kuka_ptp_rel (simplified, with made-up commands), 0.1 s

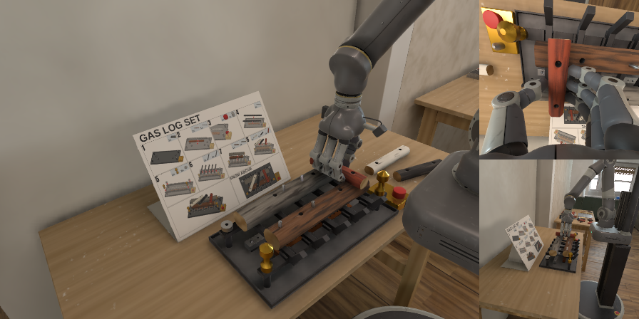R joints 53 6 61 143 -17 40 -84, 375 44 149, 1 3 -100, 5 100 3, 35, tips 0 -34 176, 30 24 178, 0 24 178, -30 24 178. Torso joints 757. Base. Camera -3 698 644, 64 -54 -54, -67 -74 -6

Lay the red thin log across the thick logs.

GRIP(39.4)
